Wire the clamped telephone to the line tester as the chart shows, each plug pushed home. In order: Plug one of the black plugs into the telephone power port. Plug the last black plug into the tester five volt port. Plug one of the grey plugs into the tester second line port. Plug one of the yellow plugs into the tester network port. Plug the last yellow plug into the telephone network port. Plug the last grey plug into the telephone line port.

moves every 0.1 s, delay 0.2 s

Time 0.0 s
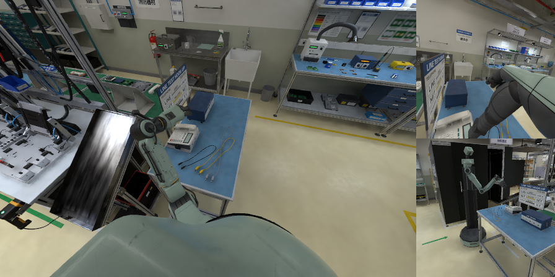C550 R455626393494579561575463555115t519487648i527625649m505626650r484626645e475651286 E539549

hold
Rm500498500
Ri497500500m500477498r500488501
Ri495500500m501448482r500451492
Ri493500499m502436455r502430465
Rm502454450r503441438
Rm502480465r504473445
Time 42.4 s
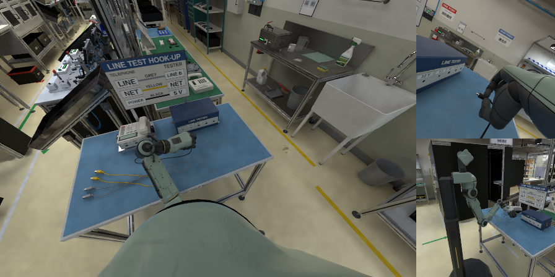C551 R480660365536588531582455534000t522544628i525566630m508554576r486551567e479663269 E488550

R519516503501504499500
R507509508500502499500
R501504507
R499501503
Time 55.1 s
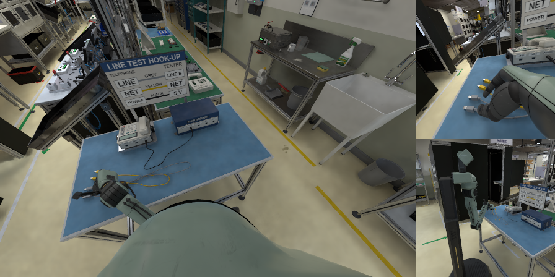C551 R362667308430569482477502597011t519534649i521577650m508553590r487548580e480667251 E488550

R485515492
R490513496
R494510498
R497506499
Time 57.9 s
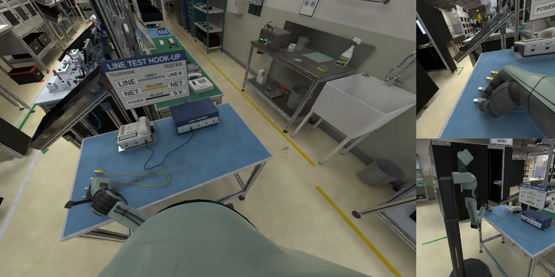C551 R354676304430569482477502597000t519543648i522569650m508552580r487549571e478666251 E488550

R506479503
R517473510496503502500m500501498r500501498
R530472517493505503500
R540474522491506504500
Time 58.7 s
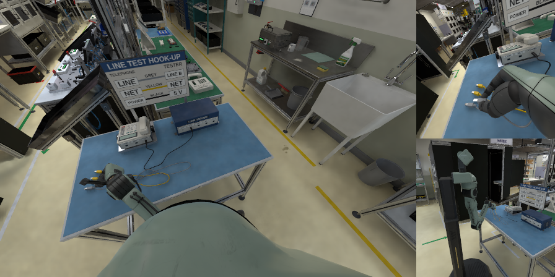C551 R377656317422559481490519598000t519543648i522569650m508553576r487551567e484667252 E488550

R550483526487510506500
R550485527486510506500
R550488527486510506500
R551492528486511506500
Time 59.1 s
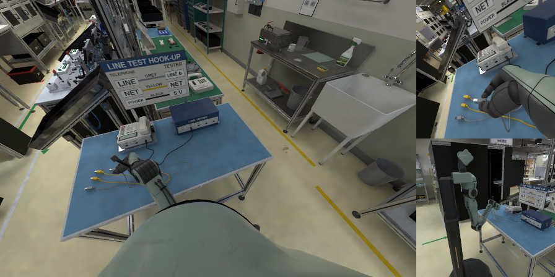C551 R398648328414548482502537593000t519543648i522569650m508553576r487551567e488667254 E488550

R552495528485511506500
R552498527485511506500
R552501528485511506500
R552501528485511506500
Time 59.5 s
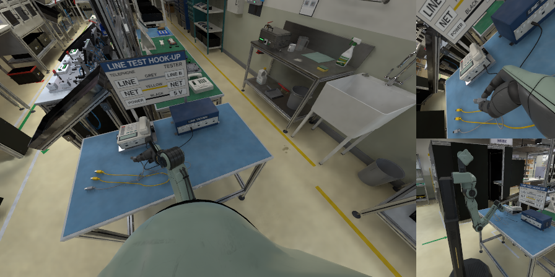C551 R421645340407536488512557581000t519543648i522569650m508553576r487551567e492667258 E488550

R552501528485512506500
R551501527485512506500
R551501527485511507500
R552501528485511507500
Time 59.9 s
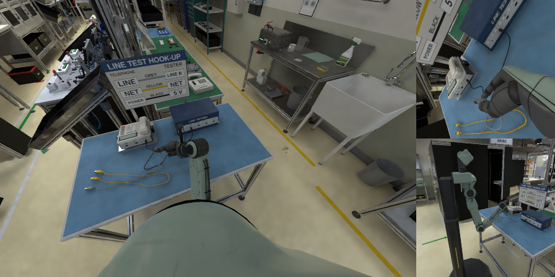C551 R443645353403524498518575563000t519543648i522569650m508553576r487551567e496666265 E488550

R552501528485511506500
R551503527485511506500
R550505526486511506500
R550507526486511506500
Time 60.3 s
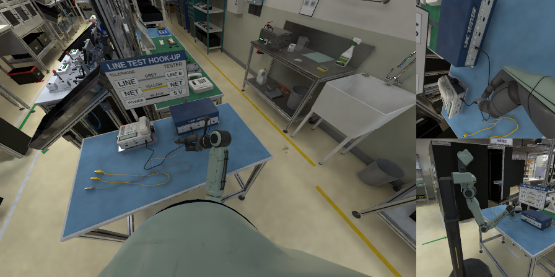C551 R466645365402515510517589541000t519543648i522569650m508553576r487551567e503662276 E488550

R550510526486511505500
R549513526487510505500
R548516526487510505500
R548517526488510505500
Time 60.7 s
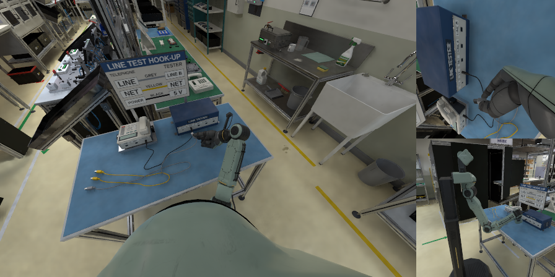C551 R488649377403509523513597519000t519543648i522569650m508553576r487551567e513658285 E488550

R548517525488510505500
R546517525489509504500
R543517525490508503500
R535514524492507502500
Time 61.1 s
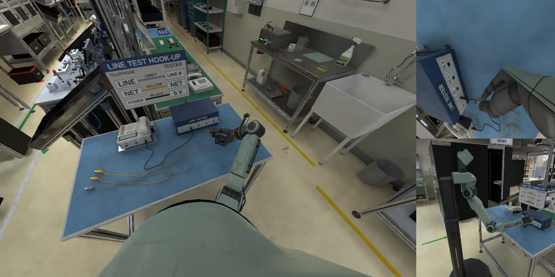C551 R510657389406506534506600499000t519543648i522569650m508553576r487551567e523650293 E488550

R525510522494506501500
R512506519496504500500
R503503514
R499501508
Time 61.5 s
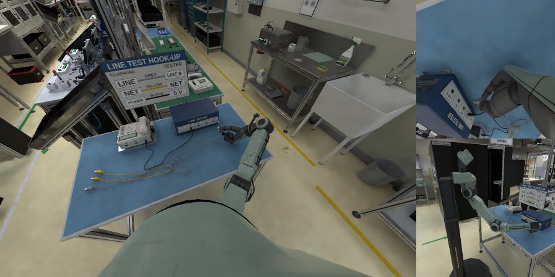C551 R521661399409506541502599489000t519543648i522569650m508553576r487551567e530642301 E488550

hold
hold
hold
hold
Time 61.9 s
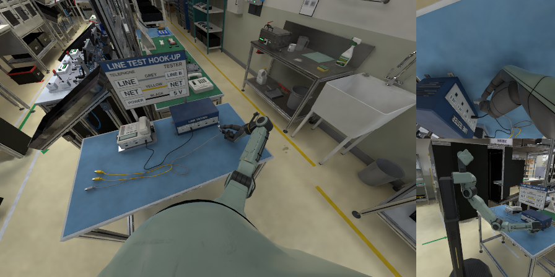C551 R521662401409507541502599489000t519543648i522569650m508553576r487551567e530641303 E488550

hold
R494504513500500499500
R489509526
R486511531499499498500
R487510529499499497500
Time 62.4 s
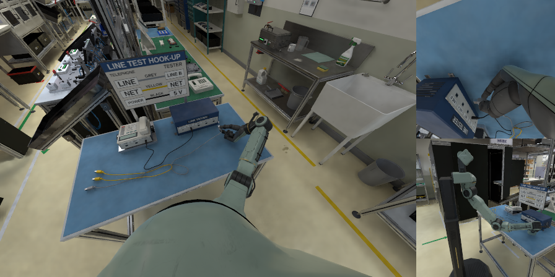C550 R520663405409507541503599489000t519543648i522569650m508553576r487551567e529638307 E488550

R491505521
R495501511
R498499506
R499500505
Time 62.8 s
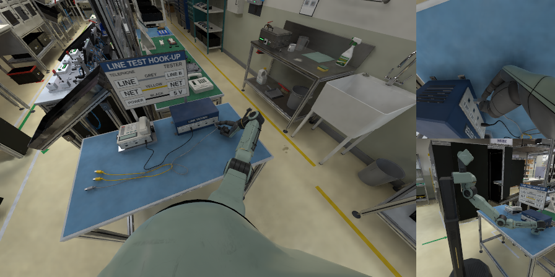C551 R515667416409509540505599489000t519543648i522569650m508553576r487551567e529631314 E488550

R499500503
hold
hold
hold
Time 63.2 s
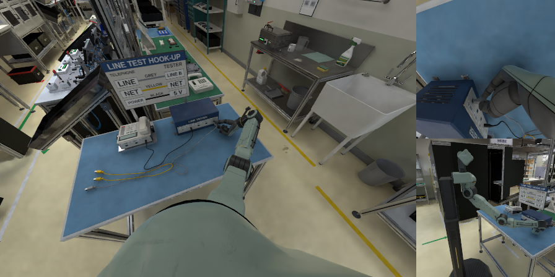C551 R514667417409510540506599488000t519543648i522569650m508553576r487551567e529630315 E488550

hold
hold
R500500501
R500500501
R500500502
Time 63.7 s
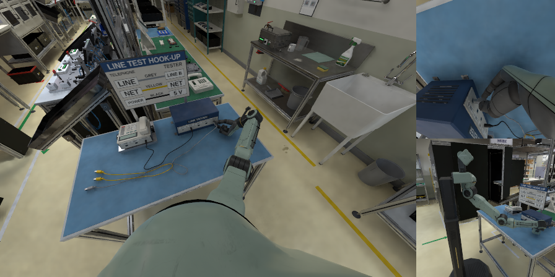C551 R514667418409510540506599488000t519543648i522569650m508553576r487551567e529630315 E488550

R499500502
R498500504499499500500
R498500504
R499500503500500500500
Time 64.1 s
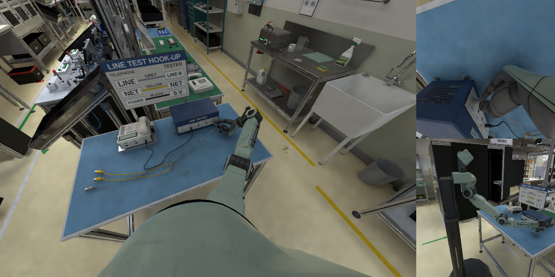C551 R514667419409510539506599488000t519543648i522569650m508553576r487551567e529628317 E488550

hold
R499499501
hold
hold
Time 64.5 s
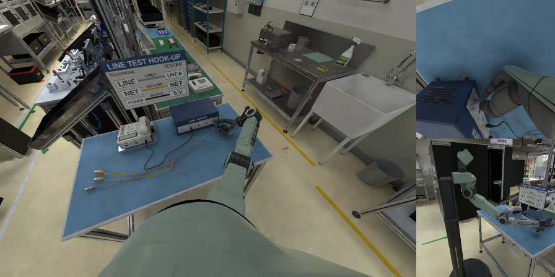C551 R514667419409510539506599488000t519543648i522570650m508553576r487551567e529627318 E488550

R498498502t504523492i504476491r500501501
R497497504t505530488i505470486
R496497505i505469485m500501500r500501500
R496497506i505468485
R495496507
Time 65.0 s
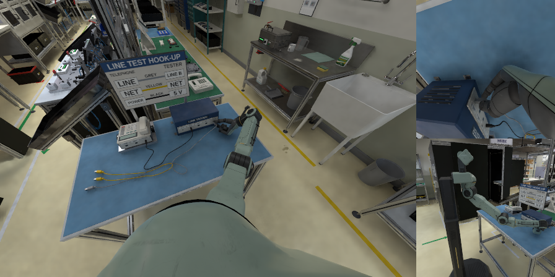C551 R513666420409510539506599488000t519545648i523570651m508553576r487552568e529627318 E488550

R494496508
R494496508
R494496509
hold
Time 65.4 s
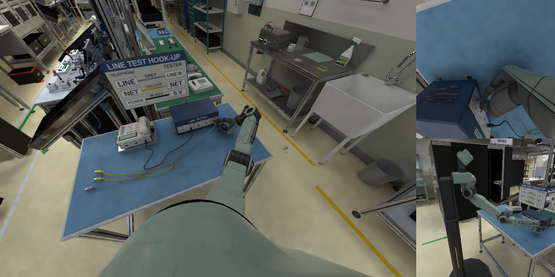C550 R513666421409511539506599487000t518545648i522570650m508554576r487552568e528625320 E488550

hold
hold
hold
R496497503
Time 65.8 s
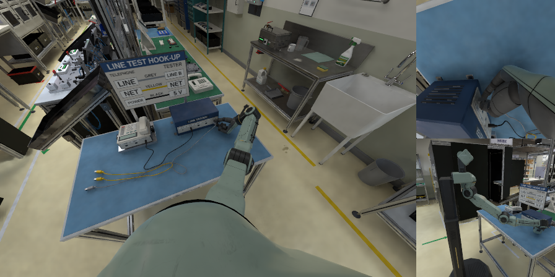C550 R513666422409511539506599487000t518546648i522570651m508554576r487552568e528624320 E488550

R497498502
R498498501
R499499499
R500500498
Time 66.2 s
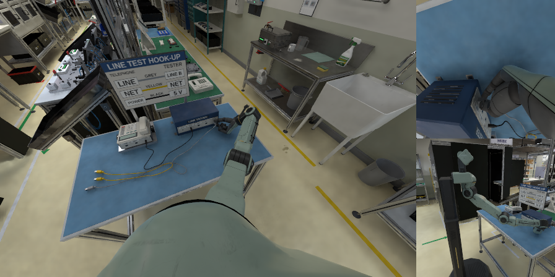C551 R513666421409511539506599487000t519545648i522570650m508554576r487552568e529625319 E488550

R501500497
Rt506529488
hold
hold
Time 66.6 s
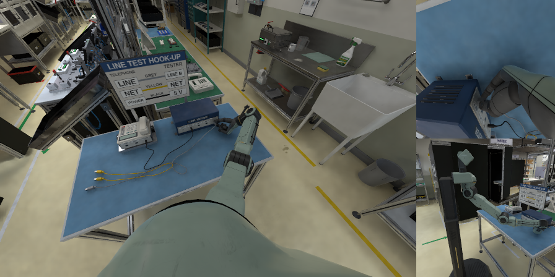C551 R513666421409510540506599488000t520545648i522570650m508554576r487552568e529626318 E488550

R502500498t502515495i502483494
Rt499500500i500499500
R501500498i500501500
Rt500500499
Rt500500499i500500499
Rt500499500i500500499
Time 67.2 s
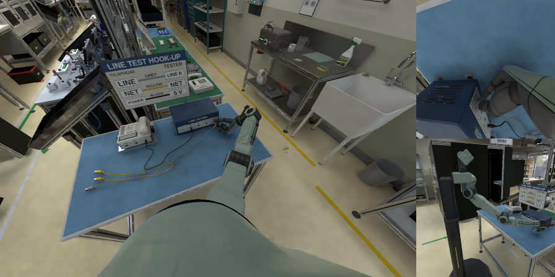C551 R513666421409510539506599488001t519543649i522572651m508554576r487552568e529626318 E488550

R500500500t500495500i499504500m500500501r500500501
Rt500491500i498508500m500501504r500498505
Rt500493500i498506500m500498508r500497508
Ri499502499m500496507r500497508
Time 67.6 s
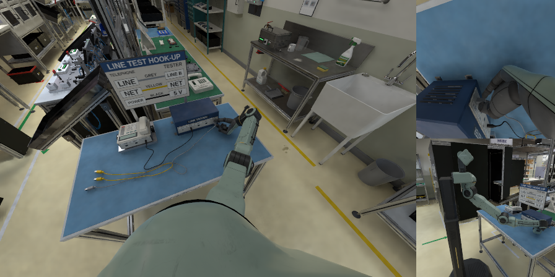C551 R513666421409510539506599488008t519538648i521576650m508554578r487551569e529626318 E488550

Ri500499500m500499507r500499506
Rm500500506r500500504
Rm500501504
Rt500501500
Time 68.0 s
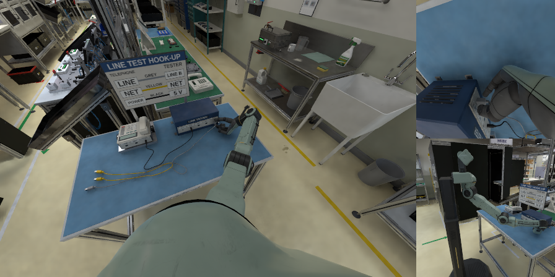C551 R513666421409510539506599488012t519534648i521578650m508552587r487549578e529626318 E488550

Rm500500501
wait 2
R511499496
R521497492500500499500
R523492491502500495500r500499501
R518488491505500490500
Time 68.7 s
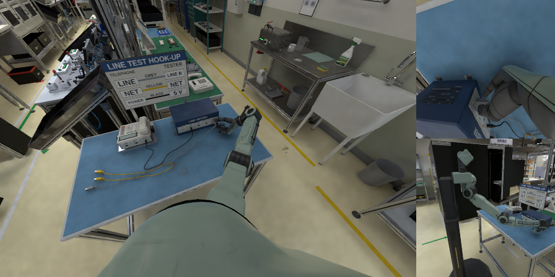C551 R517666419409510539506599488011t519535648i521578650m508552589r487549579e531626317 E488550

R510486494506500485500
R504485496507500482500
R502484497508500480500
R501484496509500478500
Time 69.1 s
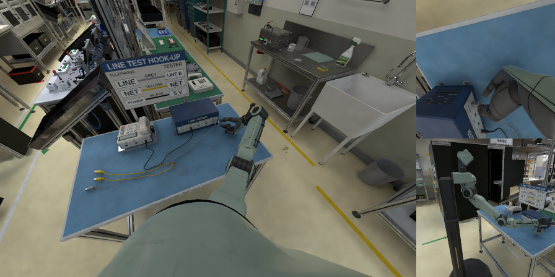C551 R523662416411521541520598494011t519535648i521578650m508552589r487548580e530631314 E488550

R500483496510499476500
R499482496510499475500
R499482496511500475500
R499482496511500474500
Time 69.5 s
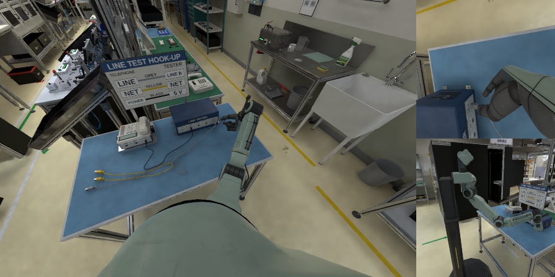C551 R525655415424547546556583508011t519535648i521578650m508552589r487548580e521640308 E488550

R498481496510500475500
R497478495510500477500
R490479491509499481500
R471486483506495489500
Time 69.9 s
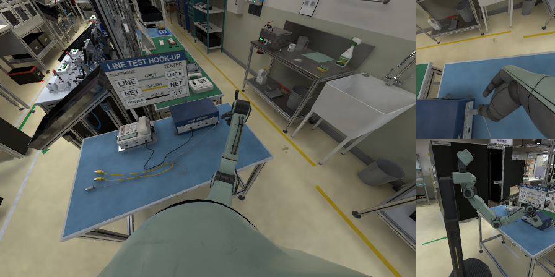C551 R526648413446564554582554519011t519535648i521578650m508552589r487548580e512647303 E488550

R454493476504492496500
R448497474503490498500
R447499473503489498500
R447501473503488499500
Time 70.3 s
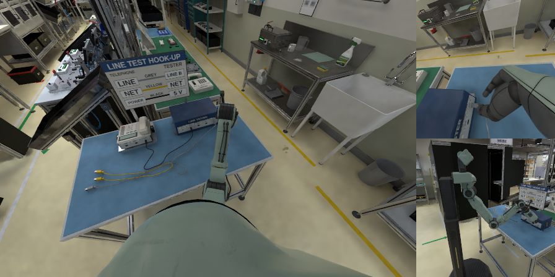C551 R512642404451566556587539530011t519535648i521578650m508552589r487548580e503653295 E488550

R447501473503488499500
R447501473503487499500
R446502473503486498500
R447503473504486498500
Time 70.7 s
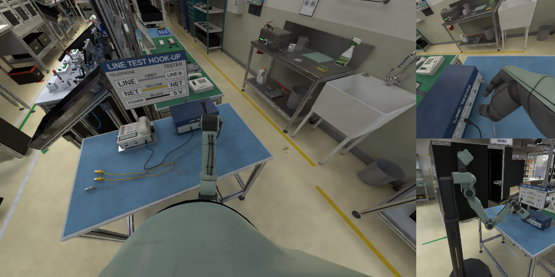C551 R489642392444565551582534546011t519535648i521578650m508552589r487548580e496659284 E488550

R447503473504486499500
R447504473504486499500
R447504473504485498500
R448503473504485498500
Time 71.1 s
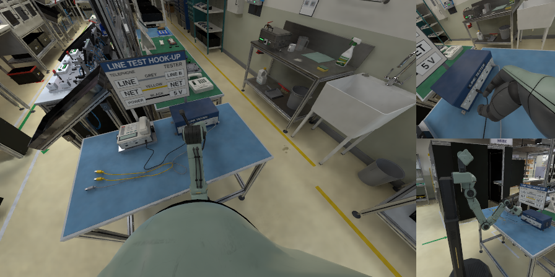C551 R466643380437565543572528563011t519535648i521578650m508552589r487548580e491663273 E488550

R448504473504486499500
R447504473504486499500
R447504473504485498500
R448504473504485498500
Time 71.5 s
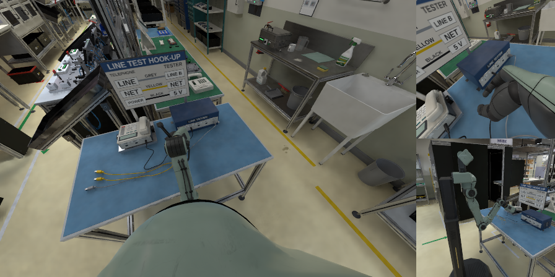C551 R443645367431565533558521578011t519535648i521578650m508552589r487548580e487665264 E488550

R448506473503486499500
R448509473503486499500
R448511474504486498500
R449514474504487498500
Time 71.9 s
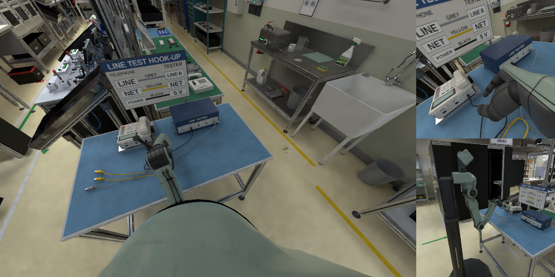C551 R419647355428566522541515590011t519535648i521578650m508552589r487548580e485666259 E488550

R449516474503487499500
R450519475503487499500
R450521475503488499500
R452521475503489499500
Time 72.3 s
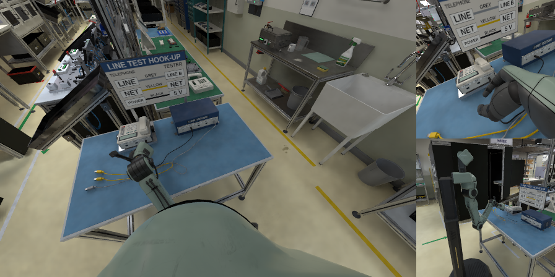C551 R397653343427567512523508597011t519535648i521578650m508552589r487548580e483666256 E488550

R455519477503490499500
R462516480502492500500
R470513485501494500500
R479509490501496500500
